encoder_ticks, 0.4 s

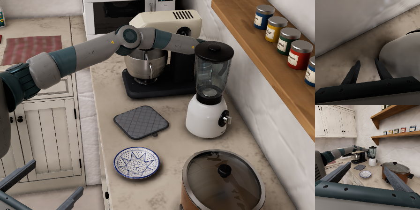R joints 57 33 -21 108 -58 72 -20, 537 -67 382, -13 99 -11, 98 11 -18, 128. L joints -64 107 20 36 -29 63 -32, 489 897 30, 32 -5 -95, 37 -91 17, 56. Torso joints 713. Camera 1136 -561 1129, -44 69 -58, 83 55 2
2698,2420,1812,3273,1387,2870,1822,128,1322,3267,2271,2456,1714,2764,1679,56,713

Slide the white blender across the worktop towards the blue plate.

2698,2420,1812,3273,1388,2871,1822,128,1336,3262,2264,2467,1705,2760,1684,56,713
